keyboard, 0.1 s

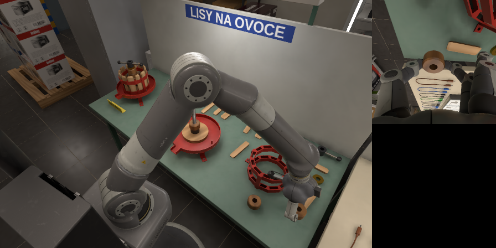R 346 805 350, 19 97 -16, 66 -1 75, 47, tips 0 -37 175, 30 108 170, 0 33 177, -30 104 172. Base. Camera 926, -5 70 71, 100 7 0

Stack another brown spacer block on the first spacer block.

> d8 r25 w6 q1 x15 ring 0 -2 0
